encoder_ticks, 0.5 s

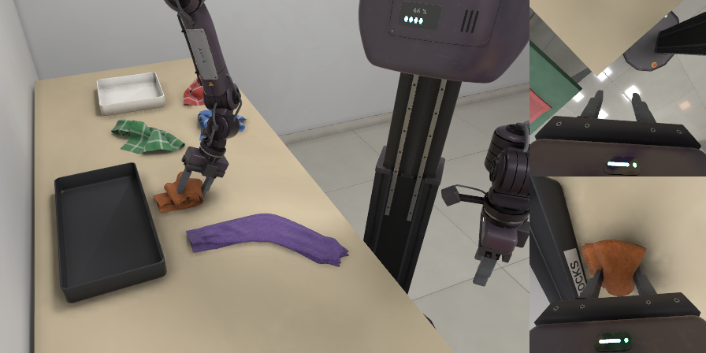R joints 11 77 -113 89 35 -32 39, 120 -536 29, 35 -35 -87, -61 62 -49, 55. L joints -26 21 -29 128 41 -96 84, 269 170 181, 0 0 -100, -100 0 0, 52. Torso joints 940. Base. Camera 942 28 803, -74 -31 -60, -39 92 0
2175,2925,759,3060,2443,1684,2494,55,1751,2292,1719,3501,2515,952,3006,52,940,0,0,2048

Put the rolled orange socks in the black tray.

2171,2911,760,3043,2457,1674,2493,45,1752,2294,1718,3501,2515,951,3008,52,940,0,0,2048
